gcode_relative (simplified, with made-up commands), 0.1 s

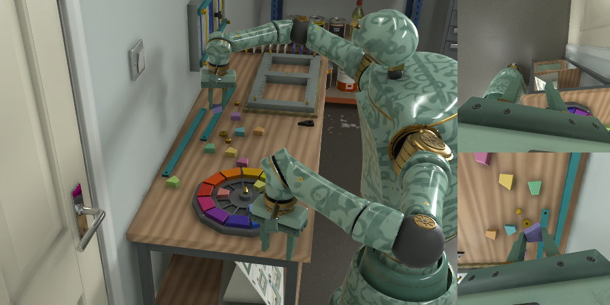R 584 -377 128, 5 0 -100, 100 7 5, 32. L 432 356 146, 0 0 -100, 87 -49 0, 48. Base. Camera 528 1282 973, 1 -85 -53, -100 -1 -1

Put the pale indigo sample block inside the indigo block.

T1 G91 G1 X7.0 Y19.8 Z-3.4 A-0.2 B-0.3 C3.2 S18.6
